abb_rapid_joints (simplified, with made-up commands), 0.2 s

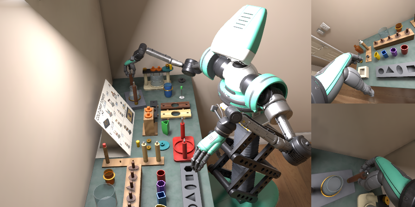R joints 7 57 39 82 35 -82 19, 398 -718 170, 0 3 -100, 63 -78 -2, 17, tips 15 31 124, 24 62 125, 6 64 125, -10 43 56, -22 42 51. L joints 36 68 4 117 68 -94 24, 471 371 309, 0 0 -100, -100 0 0, 96, tips 15 12 123, 21 -106 124, 4 -106 125, -12 -107 122, -28 -104 102. Torso joints 230. Base. Camera 991 1209 1226, -31 -78 -54, -91 41 -8
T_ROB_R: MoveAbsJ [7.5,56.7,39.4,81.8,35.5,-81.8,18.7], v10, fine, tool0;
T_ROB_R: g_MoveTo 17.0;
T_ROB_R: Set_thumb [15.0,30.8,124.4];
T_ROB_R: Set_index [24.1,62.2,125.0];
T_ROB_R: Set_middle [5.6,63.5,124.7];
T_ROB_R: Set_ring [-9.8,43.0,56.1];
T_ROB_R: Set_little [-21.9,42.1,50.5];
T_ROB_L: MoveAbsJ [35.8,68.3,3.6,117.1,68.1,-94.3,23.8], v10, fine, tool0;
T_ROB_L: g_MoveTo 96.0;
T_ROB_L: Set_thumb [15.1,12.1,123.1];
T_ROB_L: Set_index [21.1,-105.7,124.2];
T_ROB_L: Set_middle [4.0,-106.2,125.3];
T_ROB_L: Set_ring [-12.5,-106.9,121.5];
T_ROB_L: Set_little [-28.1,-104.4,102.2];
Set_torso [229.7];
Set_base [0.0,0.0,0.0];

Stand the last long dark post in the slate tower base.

T_ROB_R: MoveAbsJ [7.3,56.2,39.3,81.7,35.2,-81.2,18.7], v30, fine, tool0;
T_ROB_R: g_MoveTo 2.0;
T_ROB_R: Set_thumb [16.8,46.6,119.1];
T_ROB_R: Set_index [22.3,53.5,122.1];
T_ROB_R: Set_middle [6.0,56.2,122.2];
T_ROB_R: Set_ring [-10.0,42.8,56.0];
T_ROB_R: Set_little [-21.4,41.7,50.8];
T_ROB_L: MoveAbsJ [35.7,68.3,3.7,117.2,68.1,-94.3,23.8], v10, fine, tool0;
Set_base [0.0,-0.2,0.0];
